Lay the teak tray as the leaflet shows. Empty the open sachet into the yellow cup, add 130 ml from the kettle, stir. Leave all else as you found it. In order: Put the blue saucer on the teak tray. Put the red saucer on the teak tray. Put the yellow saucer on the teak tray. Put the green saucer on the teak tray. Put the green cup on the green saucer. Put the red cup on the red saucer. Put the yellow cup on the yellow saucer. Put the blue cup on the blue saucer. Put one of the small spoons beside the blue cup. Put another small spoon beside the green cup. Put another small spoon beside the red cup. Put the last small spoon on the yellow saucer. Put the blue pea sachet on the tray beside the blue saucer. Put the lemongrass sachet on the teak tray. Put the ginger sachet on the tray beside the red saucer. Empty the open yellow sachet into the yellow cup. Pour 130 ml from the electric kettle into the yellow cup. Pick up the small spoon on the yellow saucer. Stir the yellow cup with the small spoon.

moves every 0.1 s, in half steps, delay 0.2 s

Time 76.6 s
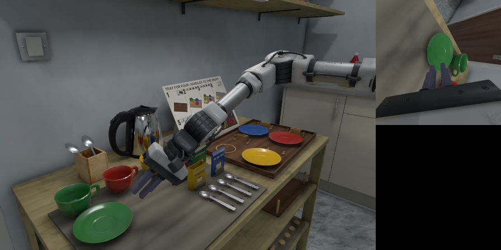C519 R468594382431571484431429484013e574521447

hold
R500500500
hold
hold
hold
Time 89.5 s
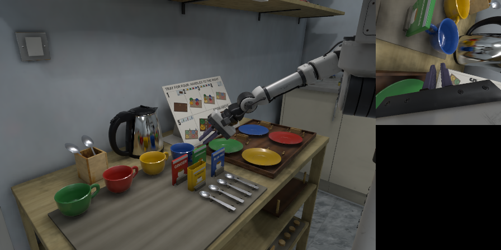C519 R514596474429570508430429509012e634512454

R485464486500504496500
R474438478500504493500
R466420471498506492500
R457410463497508489500
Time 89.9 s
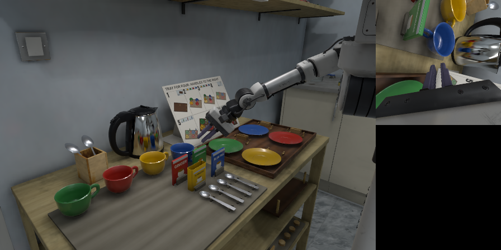C519 R512591472431572510429430510012e633510455

R449412456498510487540e449442505
R438422448497512485540e438468515
R432434442496514484540e423486520
R424452435494514483540e403498524
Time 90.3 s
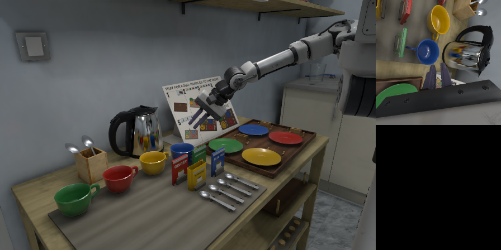C519 R502574464438577512424437516012e625499455

R419468432494514483540e383500522
R415484427495514481540e369490514
R413494426495514481540e359490503
R414498424494516483540e359514499
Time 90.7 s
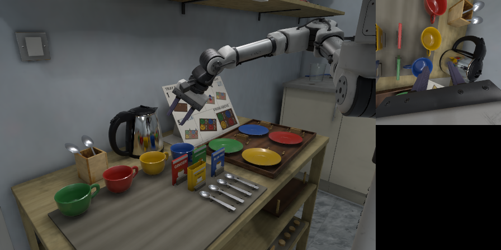C519 R487565451449585515419447526053e607497459

R414500424492516482536e362522491
R414502424492516482500
R414502424492514482500
R414502424491514483500
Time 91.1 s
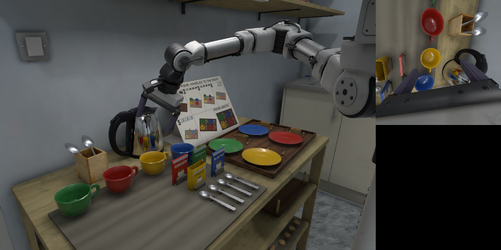C519 R469564436463592515416460537109e578498459

R414502424491514483500
R413504423491516483500
R414510422491516483500
R417522424488514484500
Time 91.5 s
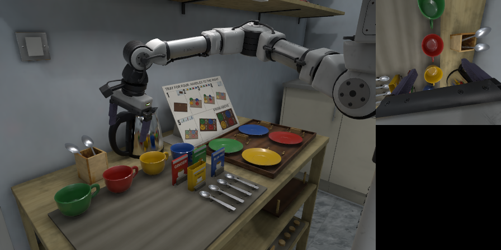C519 R452565420477596512416474548110e551499449

R420532428488514484500
R424548432490514485500
R427560434491514488500
R436570444490512489500
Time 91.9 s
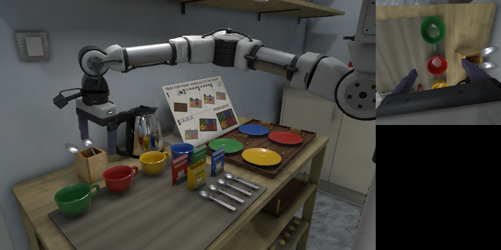C519 R435570405490599507420488558110e529505433

R445570452492510490500
R459558467494508494500
R474542478498504496500
R486522492498502499500
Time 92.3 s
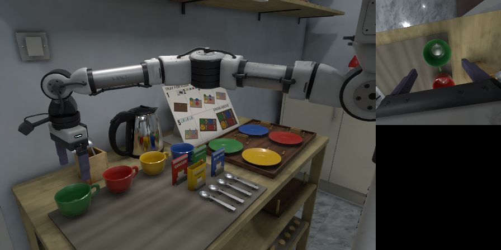C519 R423584393499600501424499565110e513517413

hold
hold
hold
hold
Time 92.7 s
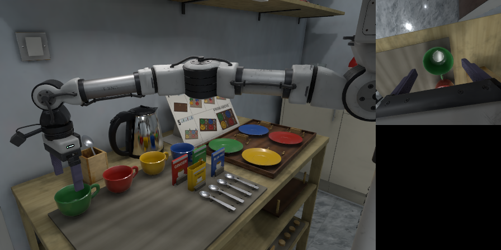C519 R421588391501600500425501566110e509522405

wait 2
R503514502
R505530503
R507546504
R505548503
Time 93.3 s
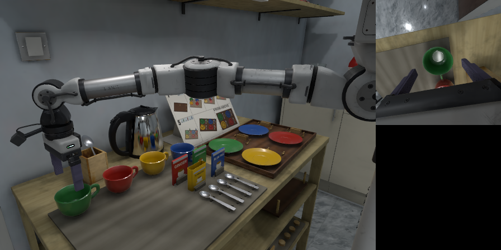C519 R421588392500600500425500566110e510522405

R503550502
R501546503
R500542500
R500532500
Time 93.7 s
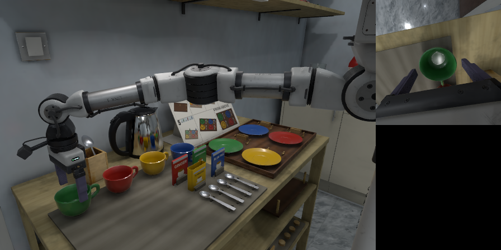C519 R422598392500600500425500566110e510527407

R501520498
hold
hold
R500498500500500500460
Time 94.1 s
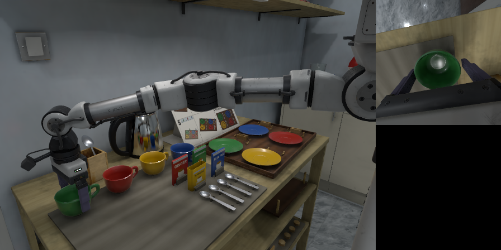C519 R422605392500600500425500566110e510530406

R500498500500500500460
R500500500500500500460
R499500502500500500460
R499500502500500500460
R500500500500500500490
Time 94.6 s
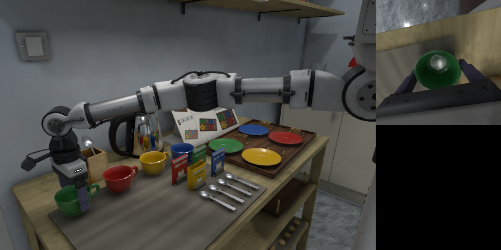C519 R422605392500600500425500566091e510530406

R500500500500500500490
R500500500500500500490
hold
hold
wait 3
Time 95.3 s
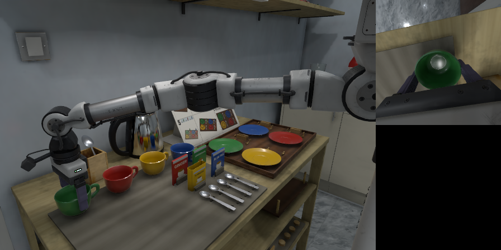C519 R422605392500600500425500566089e510530406

R500482500
R500460500
R500430500
R503412499
R505396503
R516396509
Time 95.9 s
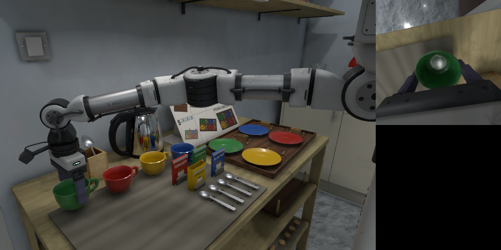C519 R422598392500600500425500566089e510527407

R544414523
R575440539
R595468551
R600484554
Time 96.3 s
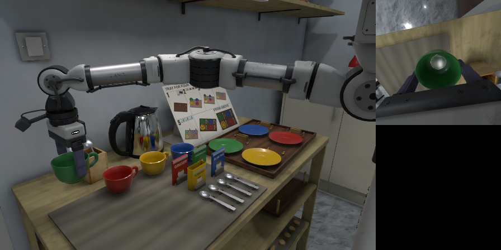C519 R425578394500600500425500566089e514515414

R601494552501498498500
R603498553
R602502555
R601502557498500499500
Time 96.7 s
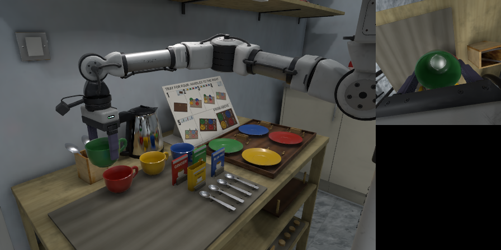C519 R445573405499600500425499566089e530509435

R600500559
R600500559
R598502562
R594502564499498497500
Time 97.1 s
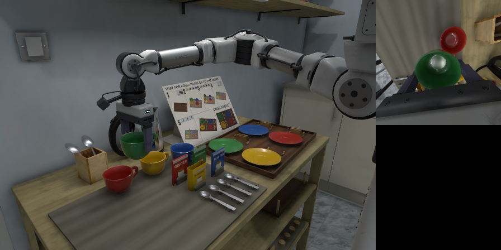C519 R465573416499600500424499566089e549505450

R591500570
R590500571500498500500
R589500573
R587500574
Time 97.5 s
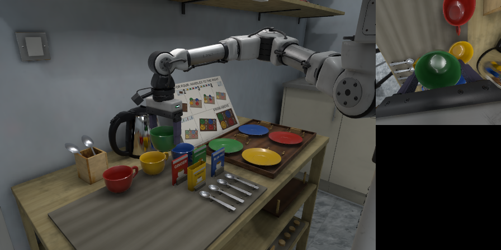C519 R485573429500600500424500565089e569504458

R584500579
R581500580
R579500583
R576498584501498498500
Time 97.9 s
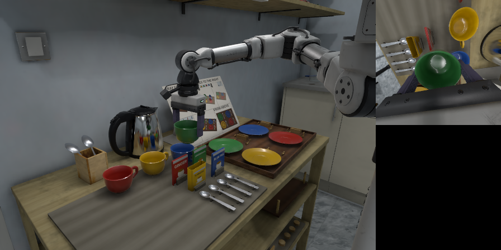C519 R502574444499600500424500565089e591504462

R574498587
R574500587
R574502587
R572506586500500500500
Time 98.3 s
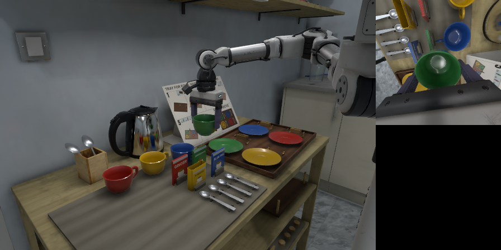C519 R518573461500600500423500564089e608504461

R570518583
R566536578500498500500
R553558564
R537570545
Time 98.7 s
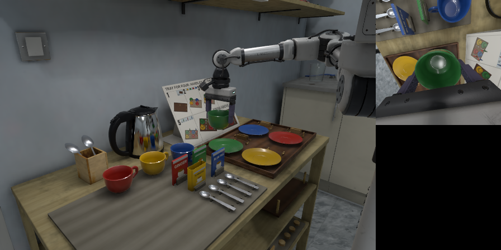C519 R533575479500600500423500564089e620507459

R519564523
R507546508
R502524501
hold
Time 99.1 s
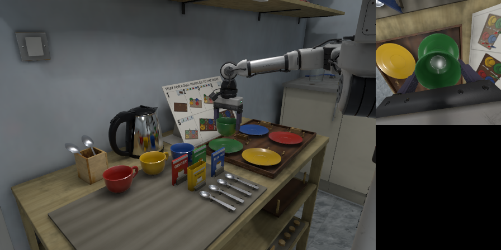C519 R541588489500600500422500563089e625514458

hold
hold
hold
hold
hold
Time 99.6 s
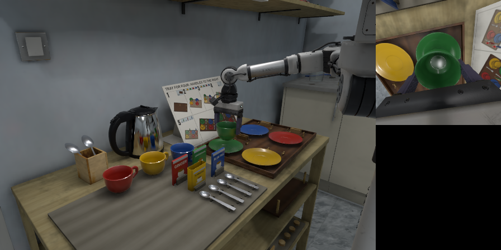C519 R542591489500600500422500563089e625515459

R498512499
R497526498
R495534497
R495532497
R497526498
R500520500
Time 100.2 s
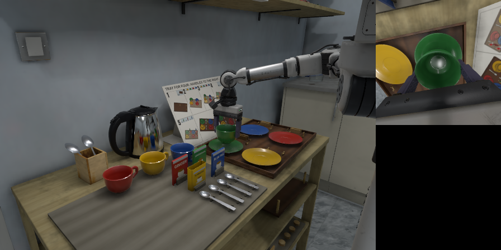C519 R541595488500600500422500563089e624517459

R500516500
R500516500
hold
hold
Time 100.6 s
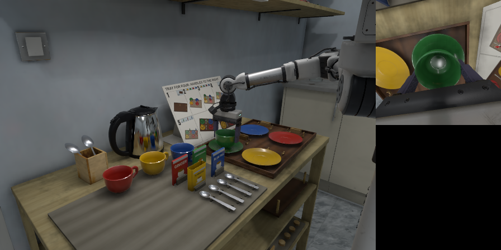C519 R541600488500600500422500563089e624520459

hold
R500500500
R500500500
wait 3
R502500501500500500521
hold
hold
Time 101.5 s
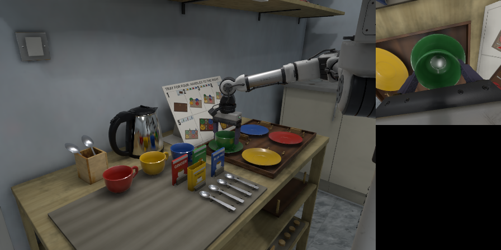C519 R541602488500600500422500563089e623521459

hold
hold
hold
hold
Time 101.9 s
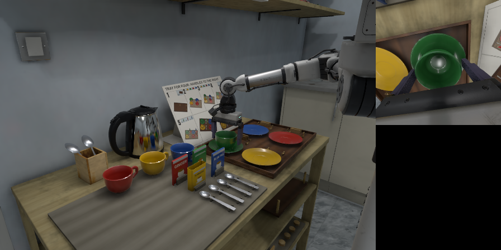C519 R541602488500600500422500563110e623521459

hold
R498482499
R497460498
R492434493500506500500
R483422485500516500500
R458428469500532500500
R432448451498548499500
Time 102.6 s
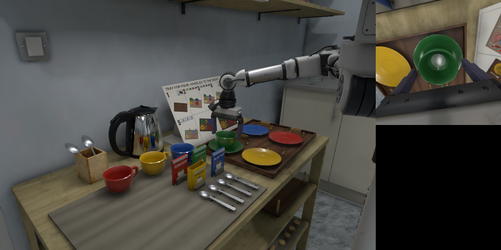C519 R540595488500600500423500564110e624517459

R415470439498556499500
R409484433500558500500
R410492431500558500500
R408496432500558500500
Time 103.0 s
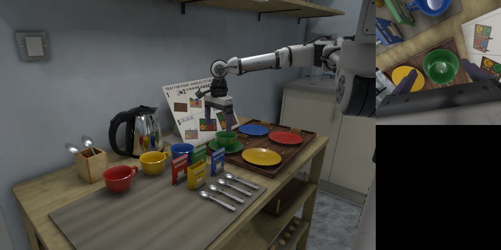C519 R528583479500600500445500584110e615510461

R408500432500556500500
R408500432500556500500
R408500432499556502500
R408500432501558503500
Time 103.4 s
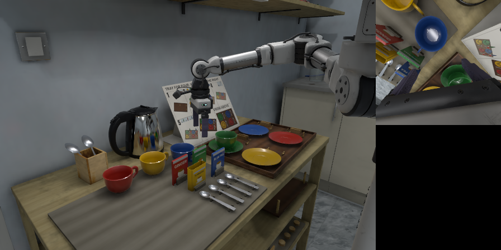C519 R509582465501600500482500598110e598508463

R408500432500558500500
R408498432500556500500
R408500432500556500500
R408500432500556500500
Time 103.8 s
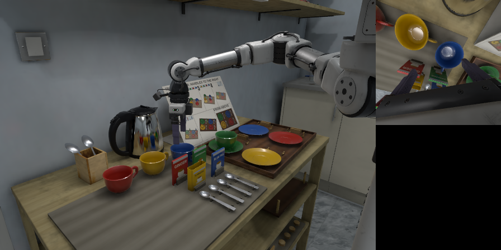C519 R491582451500600500523500597110e579507461

R408500432500556500500
R408502432502556501500
R408506432502558501500
R409510433499558502500
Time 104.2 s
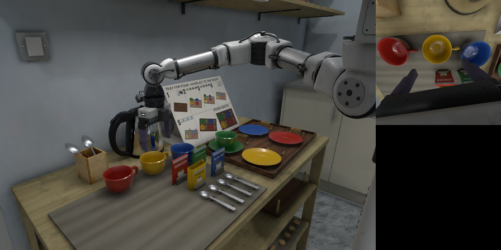C519 R472582438501600499558500581110e559507455

R415518439499556502500
R426524445500552500500
R444524458502540501500
R463520472502528501500
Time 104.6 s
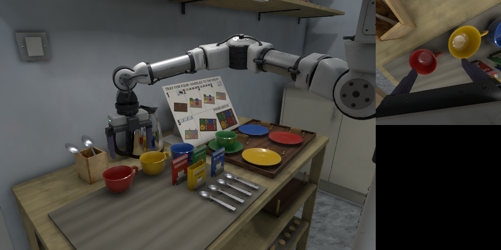C519 R454584424500600499586500552110e540509445

R481510489
R493504496499506502500
hold
hold
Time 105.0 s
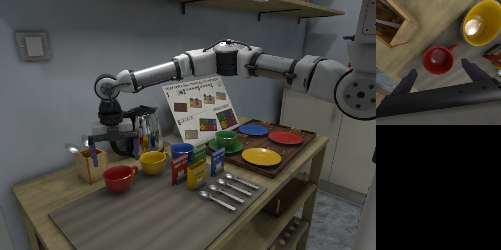C519 R445588418500600500595500532110e531512438

hold
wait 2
R501514498
R502530497
R502542497
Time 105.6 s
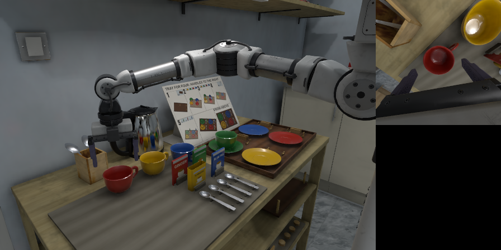C519 R445588418500600500595500531110e532513438

R501544498
R501546498
R501544498
R500538500
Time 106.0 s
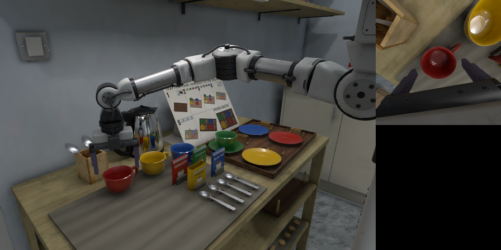C519 R445595417500600500595500531110e531516438

R500532500
R500520500
hold
hold
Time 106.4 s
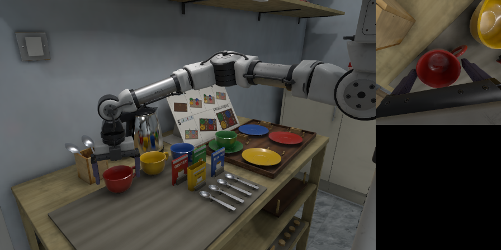C519 R445604417500600500595500531110e530520437

R500498500500500500460
R500500500500500500460
R500500500500500500460
hold
R500500500500500500460
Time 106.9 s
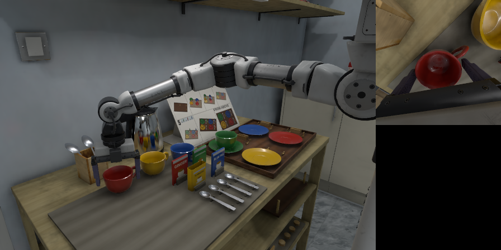C519 R445604417500600500595500531109e530521437

R500500500500500500460
R500500500500500500490
R500500500500500500490
R500500500500500500490
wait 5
R500480500
R501458503
R510430511
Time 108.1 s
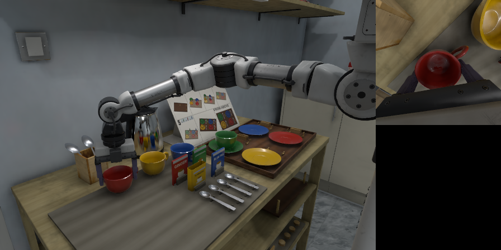C519 R445605417500600500595500531091e530521437

R525418521
R542414539
R559422553
R574438564
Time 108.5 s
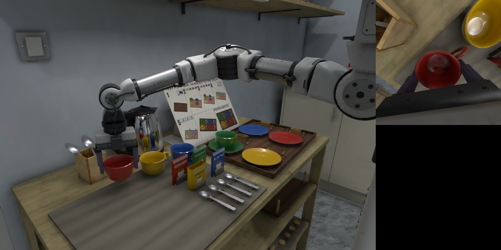C519 R447593419499600500595501531091e533514440

R582452566501498498500
R587468569
R590478571
R595490572
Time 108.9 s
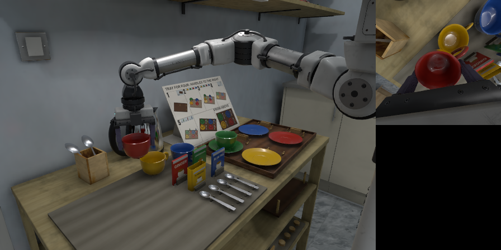C519 R461580431499600500595501532091e548505449

R594494569e598494534
R594498569
R594500569
R594500569
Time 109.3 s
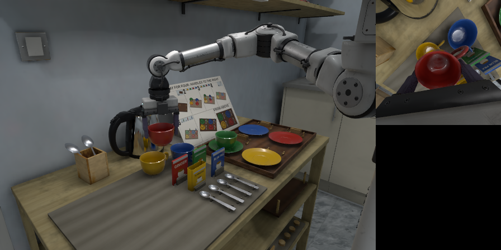C519 R480576445499600500595500532091e568501457

R595500567
R598500566
R600500563
R601498561
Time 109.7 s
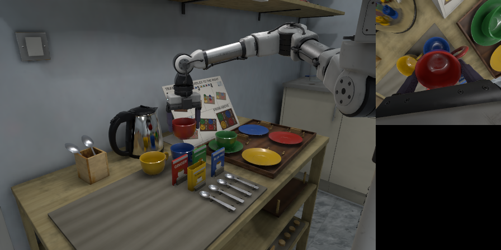C519 R499577459499600500595500532091e588500461

R600498559
R601500557498498499500
R604500556
R606500553
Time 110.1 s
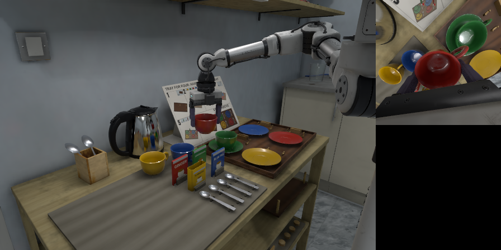C519 R520577472500600500595500532091e607499460

R606498548
R607498546
R607498546
R608500545
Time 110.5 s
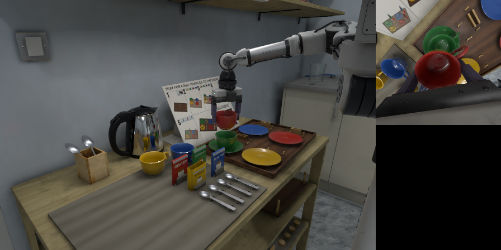C519 R541577482500600499594501533091e625499455

R609500543
R610500541
R609502540
R609508540
